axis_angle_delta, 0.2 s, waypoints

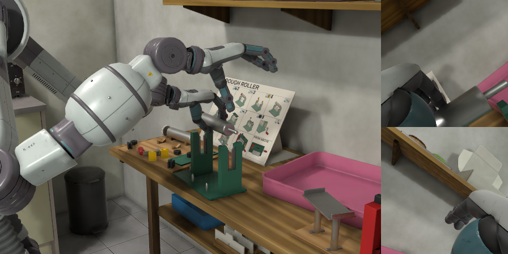R 630 -547 1203, 65 2 -76, 76 1 65, 119, tips 21 -14 152, 30 130 154, 6 130 155. L 682 -230 1013, 49 9 -87, -86 -12 -50, 36, tips 21 -32 153, 29 -88 155, 5 -89 154. Camera 60 -1564 1433, 36 89 -28, 93 -38 -1

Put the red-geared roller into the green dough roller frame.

right position: -0.1 0.0 0.0; rotation: 0.57 -0.82 -0.09 0.2
left position: -0.3 -0.9 -0.5; rotation: -0.66 0.10 -0.74 0.6; gripper: 2.1; thumb: 0.3 -3.3 -1.1; index: 0.0 2.3 -0.6; middle: 0.0 1.0 -0.3
